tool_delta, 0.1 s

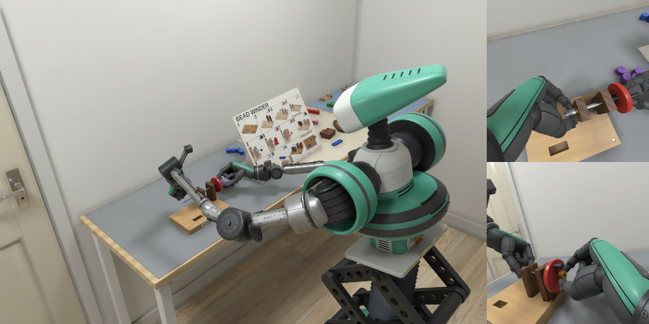R -146 896 1425, -80 39 -45, -60 -51 62, 6, tips 15 32 124, 16 61 125, 7 44 67, -10 41 59, -22 41 54. L -239 895 1338, 56 81 14, 65 -34 -68, 3, tips 16 -33 124, 17 -58 126, 7 -45 63, -10 -43 55, -22 -42 51. Base. Camera 1773, -3 50 87, 100 6 0

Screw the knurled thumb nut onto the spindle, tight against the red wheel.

R500500500500500500494t501506499i501495498m500500500r500501499l500500500 L500500500500500500497t501485495i501515495m500500500r500500500l500500500 B500500500
